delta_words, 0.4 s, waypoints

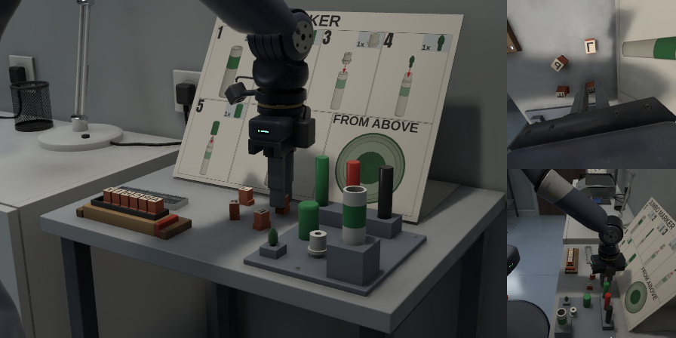R 32 319 908, -1 100 0, 43 0 90, 15. Base. Camera 345, -1 29 96, 100 2 0

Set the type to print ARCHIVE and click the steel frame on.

R left 27 up 40 away 1 tipaway 0 close 7 B501500500
